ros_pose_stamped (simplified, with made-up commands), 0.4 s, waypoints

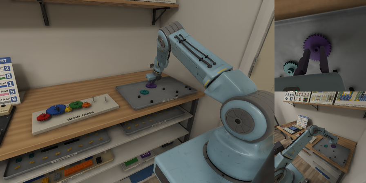R 744 -155 34, 39 3 -92, 9 -100 0, 28. Camera -67 413 455, 79 -42 -45, -47 -88 1
pose: {position: {x: 0.7437, y: -0.1546, z: 0.0345}, orientation: {x: -0.978, y: -0.042, z: -0.202, w: 0.008}}
gripper: {position: 0.0277}

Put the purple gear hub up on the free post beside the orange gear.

pose: {position: {x: 0.7440, y: -0.1531, z: 0.0284}, orientation: {x: -0.978, y: -0.042, z: -0.203, w: 0.008}}
